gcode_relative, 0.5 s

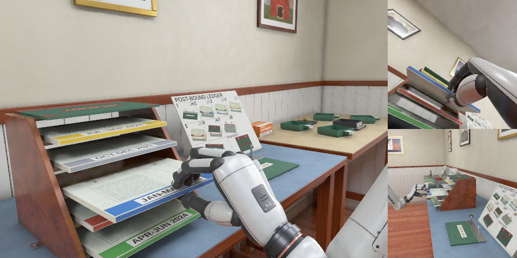R 667 526 154, 99 10 -13, 12 1 99, 4, tips 17 39 180, 29 63 168, 7 64 163, -17 68 166, -39 81 155. Base. Camera 241 855 351, 74 -64 -18, -66 -75 -2

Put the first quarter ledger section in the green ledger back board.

G91 G1 X-58.2 Y-65.2 Z15.4 A0.1 B-1.9 C0.1 S0.0
